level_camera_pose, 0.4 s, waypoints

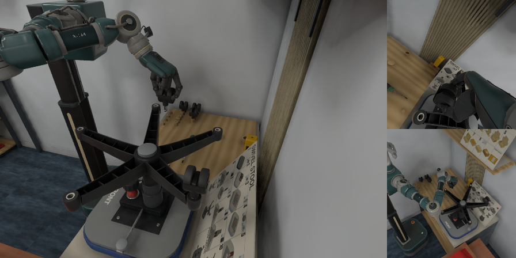R -83 304 640, 0 100 0, 97 0 -26, 40, tips 16 19 124, 24 74 125, 6 74 125, -10 43 56, -22 41 51. Base. Camera 1429, 1 57 82, 100 -2 0
R479576410500600500597500474040t500500500i500500500m500500500r500500500l500500500 B500500500

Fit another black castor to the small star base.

R466574375500600500596500473025t504540485i497478494m499479493r500499500
